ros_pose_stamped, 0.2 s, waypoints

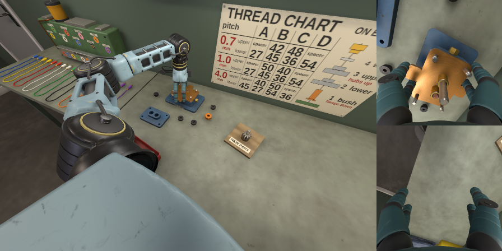R 376 -249 270, -1 0 -100, 66 75 -1, 112, tips 19 -66 131, 19 66 131, -19 66 131, -19 -66 131. L 463 490 55, 0 0 -100, 74 68 0, 112, tips 19 66 130, 19 -62 131, -19 -54 131, -19 54 131. Base. Head 47 52. Camera 104 55 514, 42 44 -79, 73 -68 0
right_pose: {position: {x: 0.3759, y: -0.2492, z: 0.2695}, orientation: {x: -0.350, y: -0.937, z: 0.000, w: 0.008}}
right_gripper: {position: 0.1117}
right_thumb: {thumb_x: 0.0186, thumb_y: -0.0659, thumb_z: 0.1311}
right_index: {index_x: 0.0186, index_y: 0.0657, index_z: 0.1312}
right_middle: {middle_x: -0.0186, middle_y: 0.0657, middle_z: 0.1312}
right_ring: {ring_x: -0.0186, ring_y: -0.0657, ring_z: 0.1312}
left_pose: {position: {x: 0.4631, y: 0.4898, z: 0.0545}, orientation: {x: 0.402, y: 0.916, z: 0.003, w: 0.000}}
left_gripper: {position: 0.1117}
left_thumb: {thumb_x: 0.0187, thumb_y: 0.0662, thumb_z: 0.1303}
left_index: {index_x: 0.0186, index_y: -0.0622, index_z: 0.1312}
left_middle: {middle_x: -0.0186, middle_y: -0.0544, middle_z: 0.1311}
left_ring: {ring_x: -0.0186, ring_y: 0.0543, ring_z: 0.1311}
base: {forward: 0.0000, left: 0.0000, turn_left: 0.000}
head: {pan: 0.816, tilt: 0.916}

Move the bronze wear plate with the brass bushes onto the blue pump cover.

right_pose: {position: {x: 0.3752, y: -0.2494, z: 0.2696}, orientation: {x: -0.355, y: -0.935, z: 0.001, w: 0.004}}
left_pose: {position: {x: 0.4636, y: 0.4900, z: 0.0681}, orientation: {x: 0.408, y: 0.913, z: -0.002, w: 0.000}}
left_gripper: {position: 0.0935}
left_thumb: {thumb_x: 0.0189, thumb_y: 0.0245, thumb_z: 0.1335}
left_index: {index_x: 0.0186, index_y: -0.0017, index_z: 0.1252}
left_middle: {middle_x: -0.0186, middle_y: 0.0011, middle_z: 0.1225}
left_ring: {ring_x: -0.0186, ring_y: -0.0004, ring_z: 0.1225}
base: {forward: -0.0001, left: -0.0001, turn_left: 0.001}
head: {pan: 0.815, tilt: 0.912}
